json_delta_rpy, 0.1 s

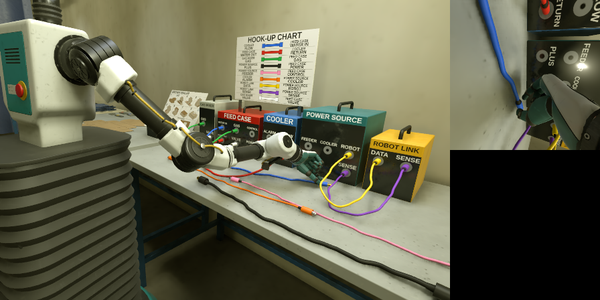R 551 -652 22, 11 -73 -67, 99 14 0, 11, tips 15 28 125, 16 66 126, 6 43 74, -10 40 66, -21 39 60. Base. Camera -378 -811 377, 82 50 -28, 53 -85 3

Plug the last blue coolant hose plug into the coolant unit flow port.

{"arm": {"position": {"x": -0.5, "y": 0.5, "z": -2.9}}}
